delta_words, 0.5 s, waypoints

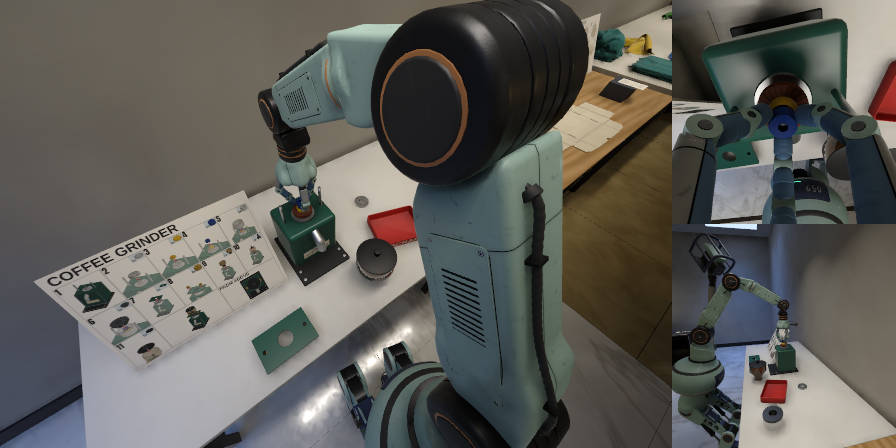R -91 480 433, 0 100 0, 99 0 -10, 22, tips 0 -20 147, 16 10 147, -16 8 147. Base. Head -22 53. Camera 1453, 0 80 60, 100 0 0

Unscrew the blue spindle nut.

R right 0 ccw 69 close 18t500519491i480487488m519491488 B500500500
